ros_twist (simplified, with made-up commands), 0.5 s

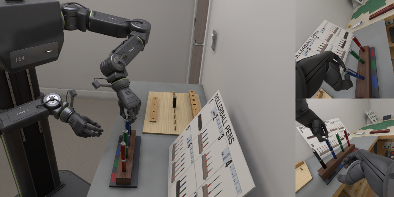R 382 49 73, 49 69 -53, 81 -58 0, 26, tips 13 20 104, 20 58 105, 5 59 105, -8 34 55, -18 33 50. L 508 76 145, 2 2 -100, -97 26 -2, 11, tips 15 -21 90, 15 -54 91, 6 -37 53, -8 -36 47, -18 -35 43. Base. Camera 977 -480 616, -51 73 -46, 81 58 2

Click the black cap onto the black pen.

right_twist: {linear: {x: -0.001, y: 0.000, z: 0.000}, angular: {x: 0.00, y: 0.00, z: 0.00}}
right_gripper: {position: 0.026}
right_thumb: {thumb_x: 0.000, thumb_y: 0.000, thumb_z: 0.000}
right_index: {index_x: 0.000, index_y: 0.000, index_z: 0.000}
right_middle: {middle_x: 0.000, middle_y: 0.000, middle_z: 0.000}
right_ring: {ring_x: 0.000, ring_y: 0.000, ring_z: 0.000}
right_little: {little_x: 0.000, little_y: 0.000, little_z: 0.000}
left_twist: {linear: {x: -0.012, y: 0.151, z: 0.009}, angular: {x: -0.01, y: 0.01, z: -0.02}}
left_gripper: {position: 0.015}
left_thumb: {thumb_x: 0.000, thumb_y: -0.004, thumb_z: 0.000}
left_index: {index_x: 0.000, index_y: 0.000, index_z: 0.000}
left_middle: {middle_x: -0.002, middle_y: 0.000, middle_z: 0.012}
left_ring: {ring_x: 0.000, ring_y: 0.002, ring_z: 0.008}
left_little: {little_x: 0.000, little_y: 0.000, little_z: 0.004}
cmd_vel: {linear: {x: 0.000, y: 0.000}, angular: {z: 0.000}}
